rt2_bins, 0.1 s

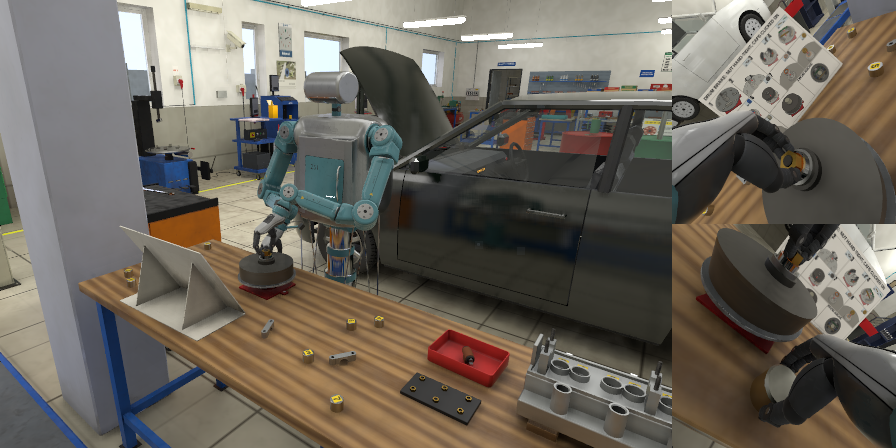R 317 -113 30, 0 0 -100, 100 -9 0, 51, tips 16 9 125, 23 75 126, 6 74 125. L 445 -5 146, 1 1 -100, -98 18 0, 23, tips 15 -28 124, 24 -64 125, 6 -67 126. Base. Camera 1424 1064 715, -75 -58 -31, -61 79 1

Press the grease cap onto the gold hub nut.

0 128 128 128 128 128 128 161 128 129 128 128 128 128 128 128 128 128 128 128 129 129 98 240 128 128 128 128 128 128 128 128 128 128 128 128
